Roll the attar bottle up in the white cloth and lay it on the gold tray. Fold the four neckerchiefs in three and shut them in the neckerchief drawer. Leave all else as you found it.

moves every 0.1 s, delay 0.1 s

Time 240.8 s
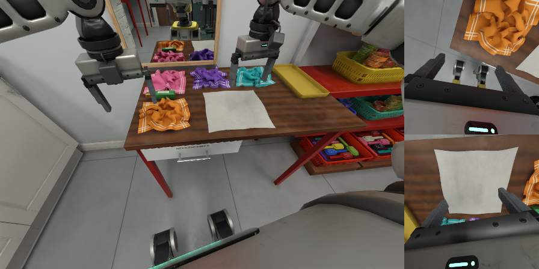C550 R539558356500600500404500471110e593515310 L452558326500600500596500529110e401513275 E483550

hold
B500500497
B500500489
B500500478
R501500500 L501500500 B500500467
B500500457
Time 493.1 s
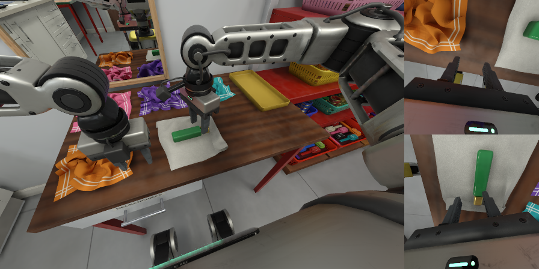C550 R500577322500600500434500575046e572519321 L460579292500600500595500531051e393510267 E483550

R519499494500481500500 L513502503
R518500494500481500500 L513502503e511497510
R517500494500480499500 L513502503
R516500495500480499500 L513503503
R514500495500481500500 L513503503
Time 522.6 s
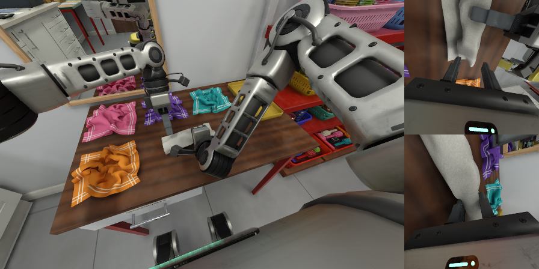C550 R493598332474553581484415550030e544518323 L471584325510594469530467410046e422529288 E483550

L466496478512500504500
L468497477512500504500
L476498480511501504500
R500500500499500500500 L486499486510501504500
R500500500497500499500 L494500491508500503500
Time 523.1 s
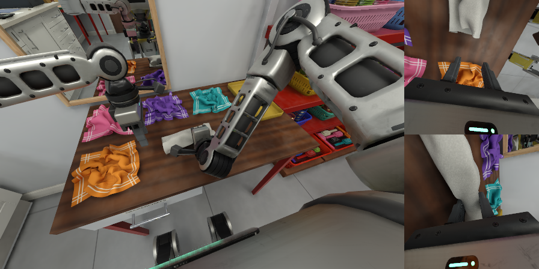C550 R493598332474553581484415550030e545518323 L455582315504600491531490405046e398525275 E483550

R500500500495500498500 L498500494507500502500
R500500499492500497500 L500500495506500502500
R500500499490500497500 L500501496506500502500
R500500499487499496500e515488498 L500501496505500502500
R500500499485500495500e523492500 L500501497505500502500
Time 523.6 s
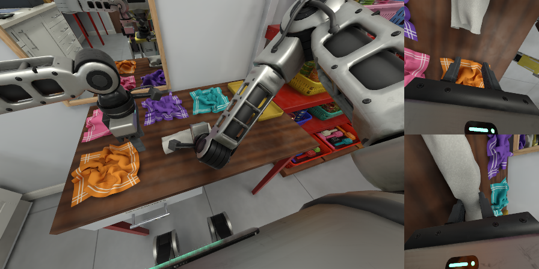C550 R493598332477564573480423561030e548513323 L454582312499600504531504405046e394524270 E483550

R501500499484500495500e524496499 L500501497505500502500
R501501499483500495500e523498499 L500501497505500502500
R500500499482499495500 L500501497505500502500
R500500499482500494500 L501501497506500502500
R500501500483500494500 L500501497506500502500
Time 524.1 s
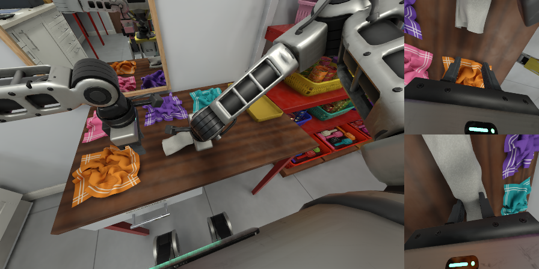C550 R494599331485587546473452583030e559510322 L454583310495599515531516406046e392523269 E483550

R500501499483500494500 L500501497507500502500
R501502499483500495500 L501502497508500503500
R500502500484500495500 L502502496509500503506
R500504502485500495500 L502503496511500504500
R499506502485500495500 L501505495514500505505
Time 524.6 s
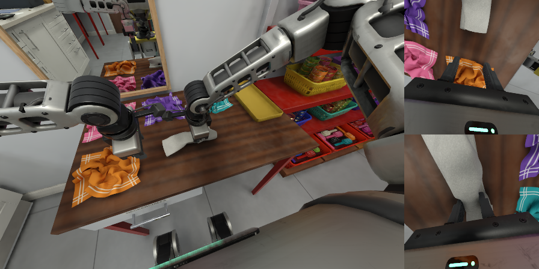C550 R493600332494598518470481593030e559509322 L454584308490595531530532410052e392524269 E483550

R499507502486500496500 L501506495515500505500e505500504
R499507503487500496500 L501505496513500504500e504501504
R499505502492499498500 L501503497508500503500
L501501499503500501500
R500501500500500500500
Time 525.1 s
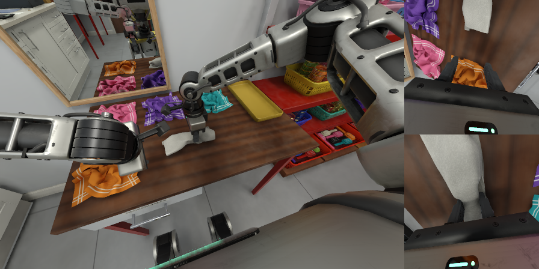C550 R493602333499600500469500595030e557514323 L455586306484587548527550418056e393524270 E483550

L500500500
hold
R501500499499500499500
R502497498495500498500
R502495496490500496500
R501496495489500496500
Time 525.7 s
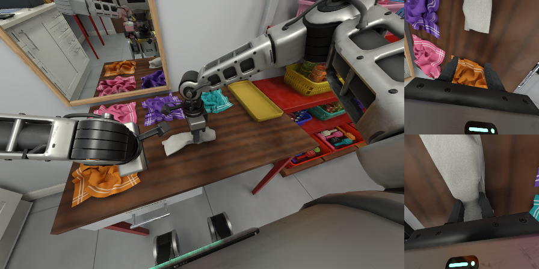C550 R493602332500600497469503595030e556514323 L455586306484587548527550418056e394524270 E483550

R501498494491500497500
R502498494493500498500
R502498494493500498500
R501499495494500498500
R501499495495500499500
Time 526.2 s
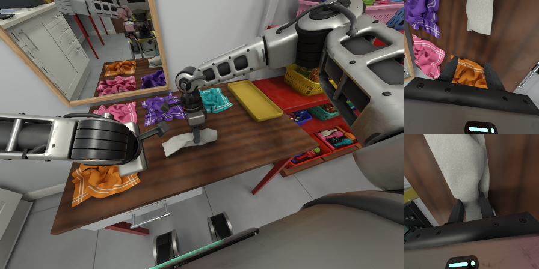C550 R494601329506598481469520593030e554517324 L455586306484587548527550418056e393524270 E483550

R502499495496500499500
R502500496496500499500
R501500498
hold
hold
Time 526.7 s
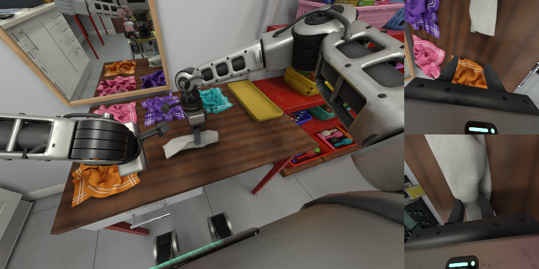C550 R495601327508596474470528591030e554519324 L455586306484587548527550418056e393524270 E483550

hold
hold
R500499500497500499500 L503500500503500501503
R500499499493500497500 L507501500506500502505
R500499497490500497500 L511501500508500503500
R501498497489500497500 L512500501509500503500
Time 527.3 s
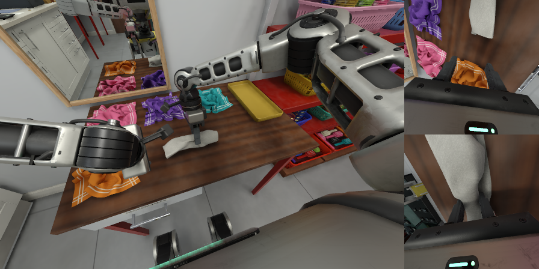C550 R495600327511594467471534589030e553520324 L457586306483583552526555421061e395525272 E483550

R501498497488500496500 L513500501509500503500
R501499498488500496500 L514501502508500503500
R501499498489500497500 L516501504507500502500
R501499498490500497500 L519502507505500501503
R500499498491500497500 L524503510503500501500
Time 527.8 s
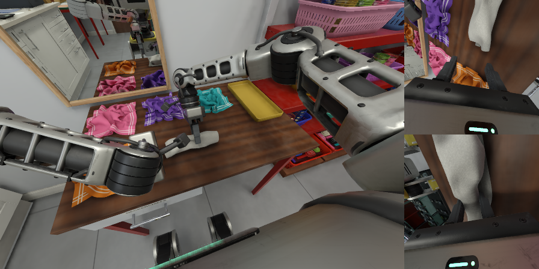C550 R495600326517583447474555579030e546527324 L466587308479574564524568430064e408529281 E483550

R500499498491500497500 L529504513502500501500
R501498499491500497500 L532505514502500501500
R501499499492500497500 L532505514e533505513
R500499499493500497500 L529505513501500500500e529503510
R500499498494500498500 L524503511502501500500
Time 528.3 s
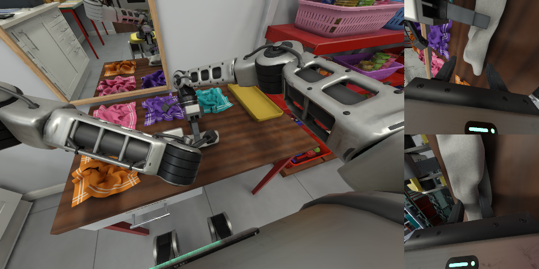C550 R496599325521574436477567570030e541531323 L480589315478571566523570432064e422532288 E483550

L514502506501501500500
hold
hold
hold
R501499501499500500500 L498504503
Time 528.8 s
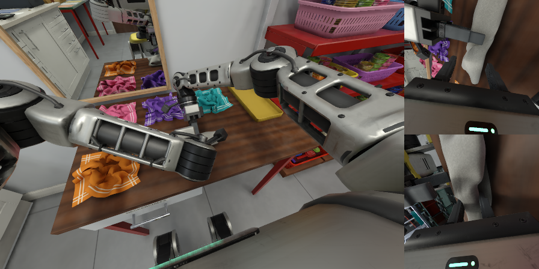C550 R495599325522571433478570568030e539534323 L485590317478571567522571433064e428533289 E483550

L497509507
R500500500 L497512509
L497512509
L496510511
L496510512
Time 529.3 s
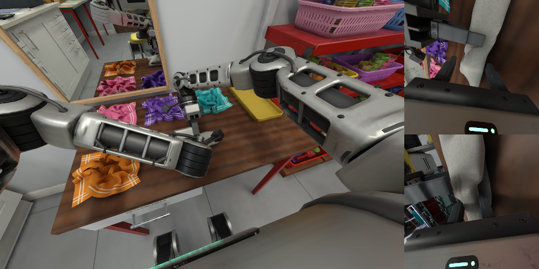C550 R496599325522571432478571567030e538534323 L484595321478571567522571433064e427535289 E483550

L497508509
L498506506500500500495
L499504503
L500503501500500500494
L500502499
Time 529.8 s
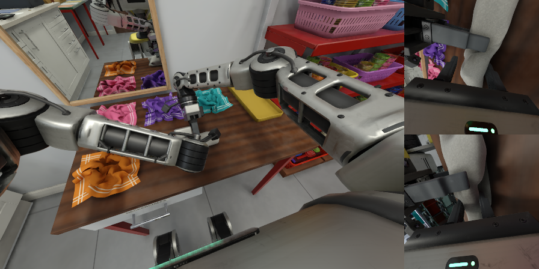C550 R496599325521571433478571567030e538534323 L483599324478571567522570433054e426537289 E483550

L500502498501500500494
L501502497
L501501498500500500497
hold
hold
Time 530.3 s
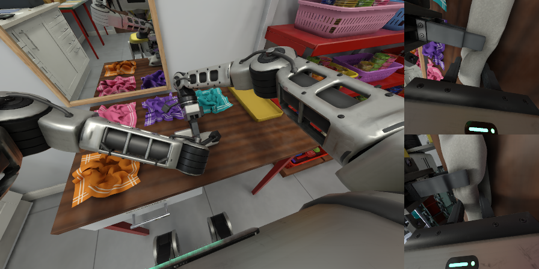C550 R496599325522571433478571567030e538534323 L483600323478571567522571433045e427538289 E483550

hold
L500500500500500500494
hold
L500499500500500500494
hold
L500499501501500500494
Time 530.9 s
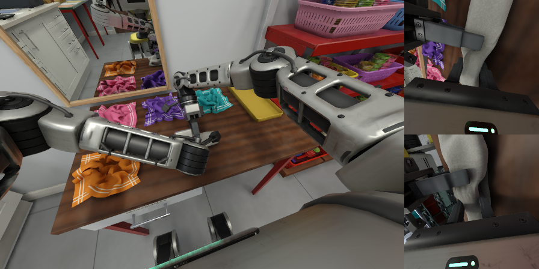C550 R496599325522571433478571567030e538534323 L483600323478571567522570433036e427538289 E483550

hold
R500501499
L500499501500499500500
hold
hold
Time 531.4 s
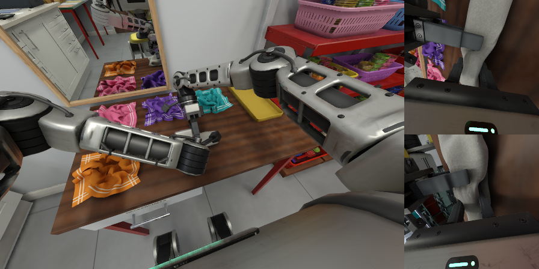C550 R496599325522571433478571567030e538534323 L483600323478571567521571432035e427537289 E483550

R500500498500500500510
R501500497
L500500500
R500499500500500500497
hold
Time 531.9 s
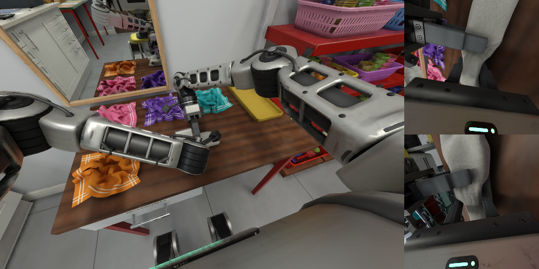C550 R496599324522571433478571567040e539534323 L483599323478571567522571433035e427537289 E483550

hold
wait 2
R498494506
R496488513500500500503
R495484516
R496484514501500500500
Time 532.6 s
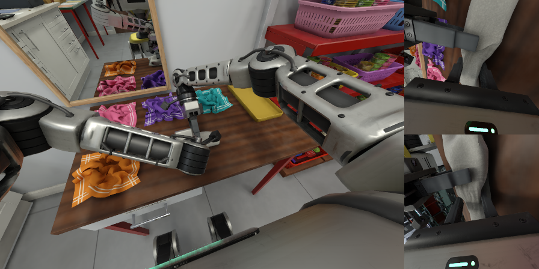C550 R495595328522571433478571567040e535533322 L483599323478571567522571433035e427538289 E483550

R504483512503500501500 L500500500
R515483511507500502500
R528484513511500504500e541468506
R537485515514500505500e552466503
R540487515516500505500
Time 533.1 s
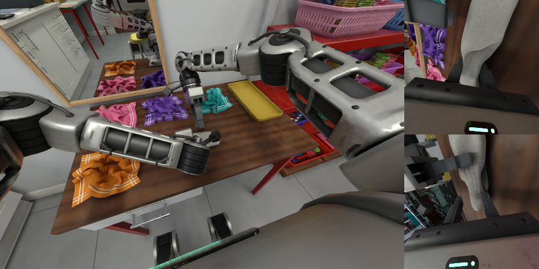C550 R502586335519579442475561575040e550520324 L483599323478571567522571433035e427537289 E483550

R540490513516500505500
R541492508516500505500 L500500499498500499500
R542494505516500505500 L500501499495500498500
R539495502516500505500 L501501499493500498500
R533497500514500505500 L501501499493500498500
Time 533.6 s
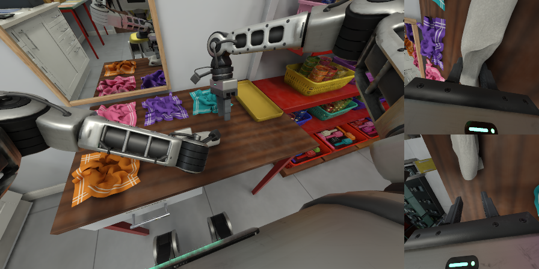C550 R522582340511593466471536589040e574512319 L483599323479573565523568431035e426537288 E483550

R523498499511500504500 L500501498492500497500e495496499
R513499498509500502506 L500502498491500496500
R507500498507500501500 L500502498489500496500
R504500499505500502506 L501502498487500496500
R503500499504500502500 L501502498485500495500
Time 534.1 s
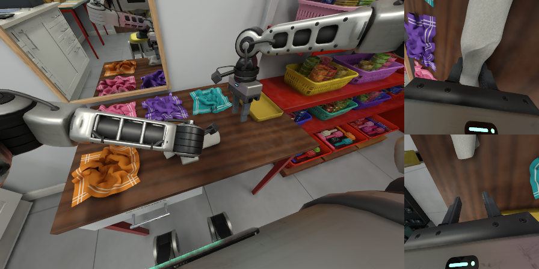C550 R533581339504599487469514594052e592510310 L483600322484585550527553419035e422536288 E483550

R503500499505500502506 L500502498484500495500
R503500498504500501500e508497494 L500502497483500494500
R503500498504500501500 L501502497483500494500
R501500498504500501500 L502502496483500494500
R502500497504500501500 L502503496484500495500
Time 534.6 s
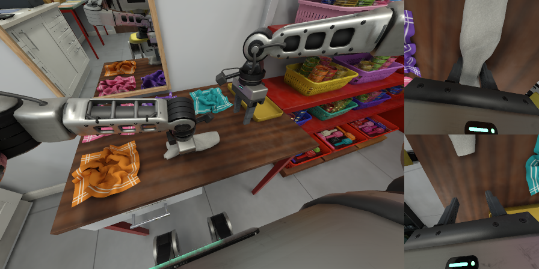C550 R535581338502600494469506595058e595510308 L484601321492596525531527409035e420537286 E483550

R501500497504500501500 L502504495485500495500
R501500496503500501500 L502504494486501495500
R501500497502500501500
L501501498497500499500
hold
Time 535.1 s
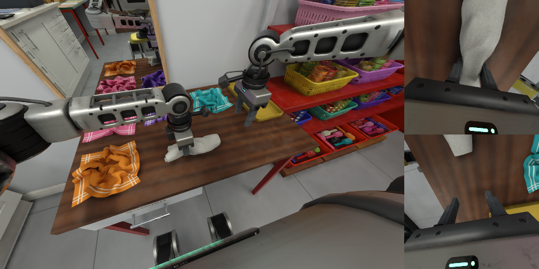C550 R535581337500600500469500595058e599511305 L485603319500600501531501405035e420541286 E483550

hold
hold
L500501498
L501502496
L501502495
L501502494
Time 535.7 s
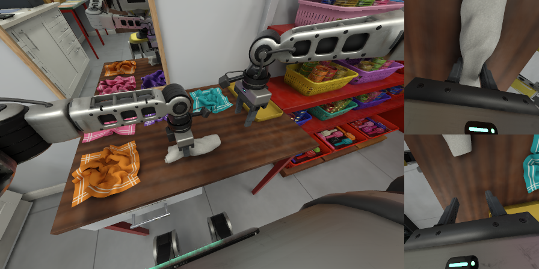C550 R535581337500600500469500595058e599511305 L485603318501600500531500405035e420541286 E483550

L502502493
L503501493
L502501493500500501500
L502501493
L502501493
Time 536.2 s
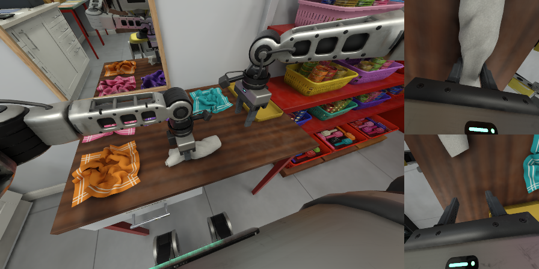C550 R535581337500600500469500595058e599511305 L486603315500600500532500405035e420541286 E483550

L502501494
hold
hold
hold
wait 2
L500500500500500500519
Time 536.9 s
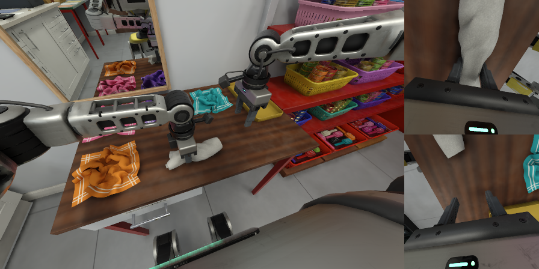C550 R535581337500600500469500595058e599511305 L487603312500600500532500405035e420542286 E483550

hold
hold
hold
L500497501e500495501
L500492500
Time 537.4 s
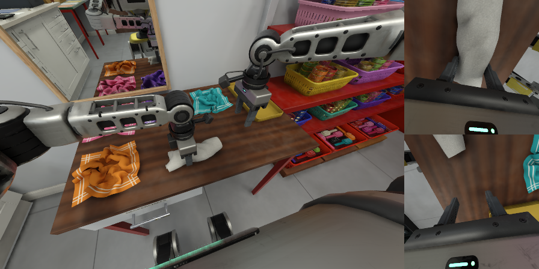C550 R535581337500600500469500595058e599511305 L487603312500600500532500405054e420541286 E483550

L499484500
L498474500
L496470499
L493472497500499500500
L485476494500496500500
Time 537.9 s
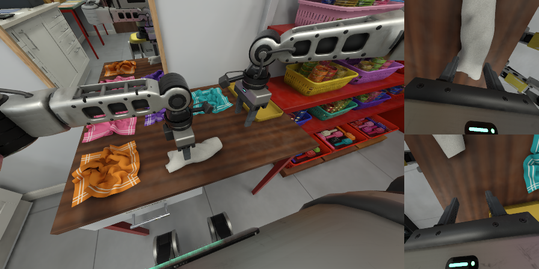C550 R535581337500600500469500595058e599511305 L485592312500600501532500405054e418536286 E483550

L473479490500492500500
L467482487499489500500
L467484487499489500500e470490483
L476488491500492500500e477490486
L488495496
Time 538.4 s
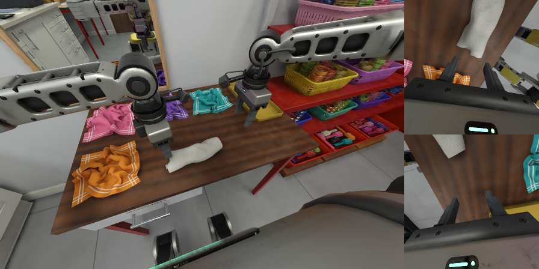C550 R535581337500600500469500595058e599511305 L471582306500600500546500411054e406531280 E483550

hold
hold
hold
R492501495499500502506 L488499497500501500496
R482501489498500504511 L475497495500502500500
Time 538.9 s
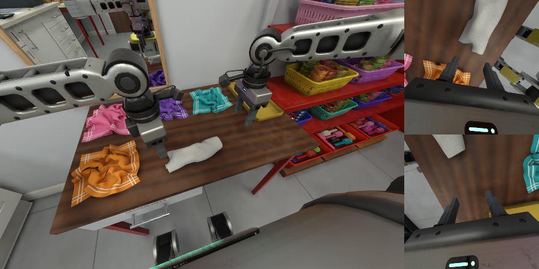C550 R535581336499600500469500595058e599510305 L469580306500600500547500412054e403529278 E483550

R475501485498500506500e494497505 L464495493500502500494
R473502484498500507506e494497505 L461495492500502500500
R471503483497500508500e492499506 L459495492500502500494
R469503482497500508504 L458495492499503500500
R469502482498500508500 L459494493499503501494
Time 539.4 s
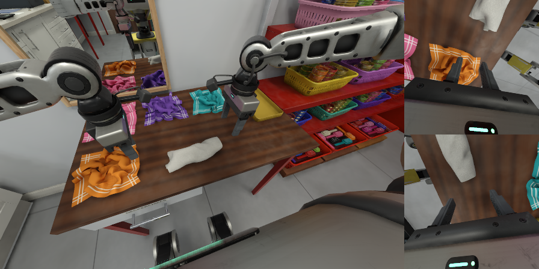C550 R520582327486599495469500595079e594510309 L447578301501600500543500410039e386528262 E483550

R469503482498500508500 L463494494500503501500
R469506484497500508500 L468494495500504500497
R469510485497500508500 L472493497500505500500
R470517485497500508500 L476493499500506500500
R470522486498500508500e481511512 L480494501500506500500
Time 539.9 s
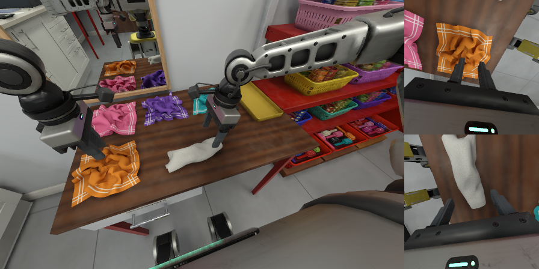C550 R505586319474596491469500595079e589512313 L432575299500600500537500407030e379527251 E483550

R476524490499500505500e482509511 L487496501500504501500
R483523494499500503500e484509509 L494498500500502501500
R490522496 L498499500500501500500
R493520497
R494517498
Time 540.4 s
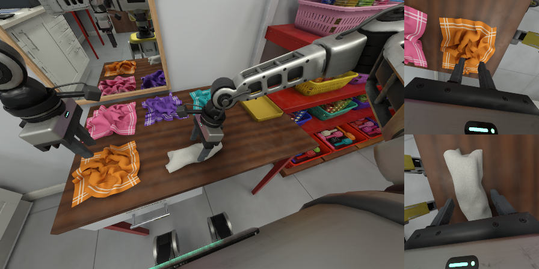C550 R495598315467594489469500595079e580518318 L427574300500600500531500405030e378527247 E483550

R496514499
R498508500
hold
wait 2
R500500500500500500494
hold
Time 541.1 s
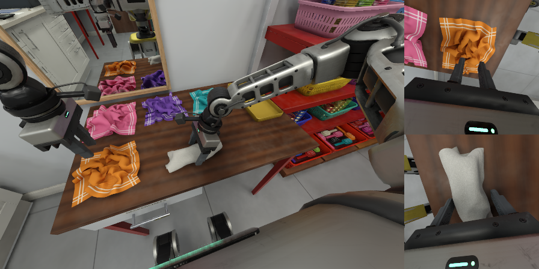C550 R493603315467594489469500595079e577521320 L427574300500600500532500405030e378527247 E483550

R500500500500500500497
hold
R500500500500500500494
hold
R500500500500500500497
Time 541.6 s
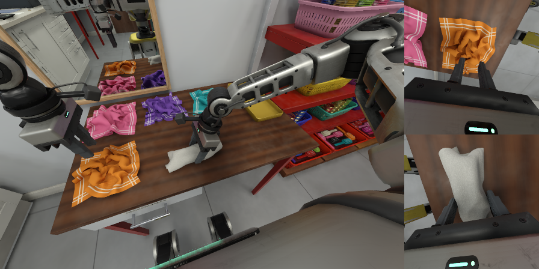C550 R493603315467594489469500595064e577521320 L427574300500600500532500405030e378527247 E483550

hold
hold
hold
R500500500500500500494
hold
R500500500500500500497
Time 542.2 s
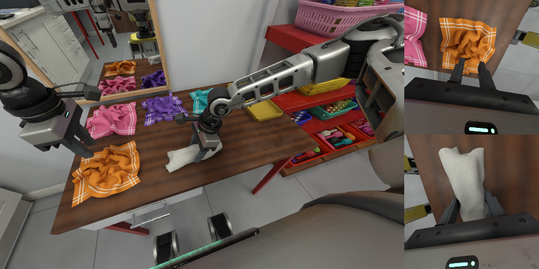C550 R493603315467594489469500595056e577521320 L427574300500600500532500405030e378527247 E483550

hold
hold
hold
R500500500500500500494
hold
R500500500500500500496
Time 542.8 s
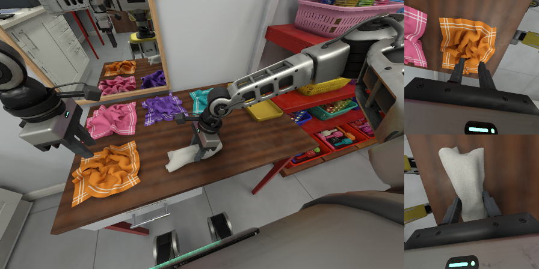C550 R493603315467594489469500595047e577521320 L427574300500600500532500405030e378527247 E483550

hold
hold
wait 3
R500500500500500500497
hold
R500500500500500500497
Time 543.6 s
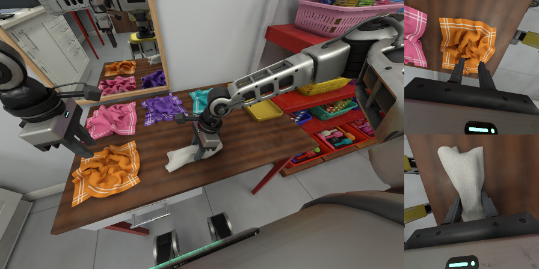C550 R493603315467594489469500595040e577521320 L427574300500600500532500405030e378527247 E483550

hold
R500500500500500500497
hold
R499501500500500500497
hold
